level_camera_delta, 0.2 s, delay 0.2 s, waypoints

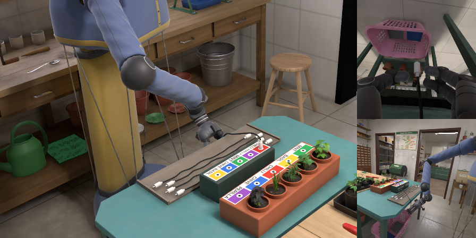R 115 1209 1856, 46 75 -48, 72 1 69, 30, tips 0 -27 158, 15 26 160, -15 26 160. Base. Camera 1878, -3 47 88, 100 7 0

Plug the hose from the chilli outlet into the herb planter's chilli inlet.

R501502499501500500491t500505500i500495500m500495500 B500500500
